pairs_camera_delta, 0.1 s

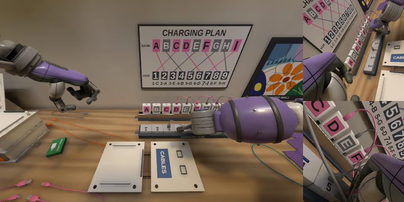R 248 120 525, 45 66 60, 16 -72 67, 0, tips 11 40 123, 16 58 126, 6 44 67, -10 41 59. L -204 19 320, 0 84 54, -72 38 -59, 15, tips 17 -26 107, 17 -68 108, 6 -44 74, -10 -40 66. Base. Head 0 33. Camera 441, 0 -84 -54

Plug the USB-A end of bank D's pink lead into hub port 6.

R: position x=+0 y=+0 z=+0 rotation rx=-0.2 ry=-0.2 rz=-0.1 grip=+6 thumb thumb_x=+6 thumb_y=-10 thumb_z=+1 index index_x=+0 index_y=+3 index_z=-1 middle middle_x=+0 middle_y=+0 middle_z=+3 ring ring_x=+0 ring_y=-1 ring_z=+8 | L: position x=+0 y=+0 z=+0 grip=-1 thumb thumb_x=+0 thumb_y=+0 thumb_z=+0 index index_x=+0 index_y=+0 index_z=+0 middle middle_x=+0 middle_y=+0 middle_z=+0 ring ring_x=+0 ring_y=+0 ring_z=+0 | base forward=+0 left=+0 turn_left=+0.0
